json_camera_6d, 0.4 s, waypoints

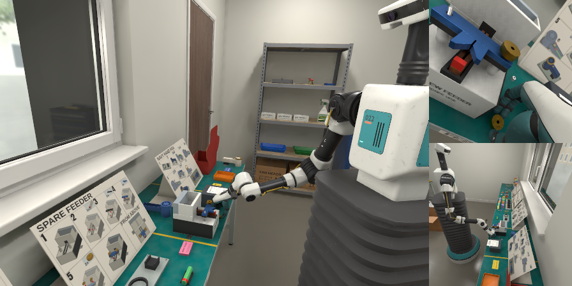R 23 354 1156, -5 96 28, -94 -13 30, 25, tips 15 28 124, 23 68 125, 6 67 125, -10 43 56, -22 42 51. Base. Camera 1424, 4 -96 -27
{"arm": {"position": [0.023, 0.354, 1.156], "rotation": [-0.328, 0.245, -0.912, -0.943, -0.134, 0.304], "gripper": 0.025, "thumb": [0.015, 0.028, 0.124], "index": [0.023, 0.068, 0.125], "middle": [0.006, 0.067, 0.125], "ring": [-0.010, 0.043, 0.056], "little": [-0.022, 0.042, 0.051]}, "base": [0.000, 0.000, 0.000]}

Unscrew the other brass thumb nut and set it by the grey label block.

{"arm": {"position": [0.026, 0.298, 1.141], "rotation": [-0.617, 0.192, -0.763, -0.786, -0.204, 0.584], "gripper": 0.034, "thumb": [0.015, 0.023, 0.124], "index": [0.023, 0.071, 0.125], "middle": [0.006, 0.072, 0.125], "ring": [-0.010, 0.041, 0.064], "little": [-0.021, 0.040, 0.058]}, "base": [0.000, 0.000, 0.000]}
